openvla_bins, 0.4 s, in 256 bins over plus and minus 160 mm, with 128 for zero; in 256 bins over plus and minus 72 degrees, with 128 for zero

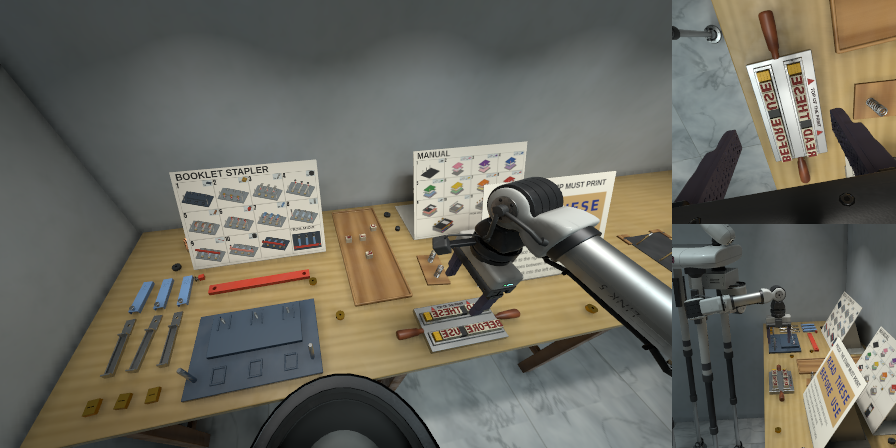R 260 134 481, 0 72 69, -17 -68 71, 79. Base. Camera 1419, 0 -73 -69

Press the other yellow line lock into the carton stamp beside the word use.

done
